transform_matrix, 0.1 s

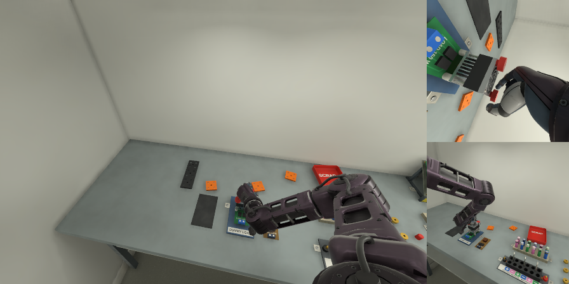R 458 -352 106, 37 -75 -54, 90 44 0, 23, tips 12 15 104, 13 64 105, 6 38 58, -8 34 52, -18 33 47. Base. Camera 128 -37 758, 69 -30 -66, -41 -91 0
matrix: -0.238 0.896 0.374 0.458 0.486 0.444 -0.753 -0.352 -0.841 0.003 -0.541 0.106; gripper: 0.023; thumb: 0.012 0.015 0.104; index: 0.013 0.064 0.105; middle: 0.006 0.038 0.058; ring: -0.008 0.034 0.052; little: -0.018 0.033 0.047
base: 0.000 0.000 0.000

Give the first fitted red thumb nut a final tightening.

matrix: -0.349 0.751 0.561 0.458 0.407 0.661 -0.631 -0.353 -0.844 0.007 -0.536 0.106; gripper: 0.021; thumb: 0.013 0.016 0.104; index: 0.013 0.061 0.105; middle: 0.006 0.037 0.062; ring: -0.008 0.034 0.055; little: -0.018 0.033 0.048
